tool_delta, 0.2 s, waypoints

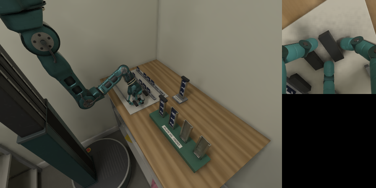R -68 670 629, 0 100 0, -87 0 50, 41, tips 0 -29 153, 25 15 153, -25 14 152. Base. Camera 1551, -3 69 72, 100 5 0

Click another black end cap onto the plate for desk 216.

R500500509500500500499t500500500i500500500m500499500 B500500500
